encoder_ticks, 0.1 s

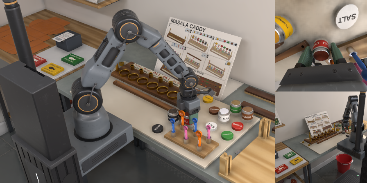R joints 34 29 117 0 33 -16, 390 -227 55, 0 0 -100, -32 -95 0, 55. Torso joints 504. Base. Camera -668 -1101 1096, 56 62 -55, 70 -71 -9
2440,2379,3384,2048,2426,1867,55,504,0,0,2048

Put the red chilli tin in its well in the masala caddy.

2441,2382,3385,2048,2422,1867,15,504,0,0,2048
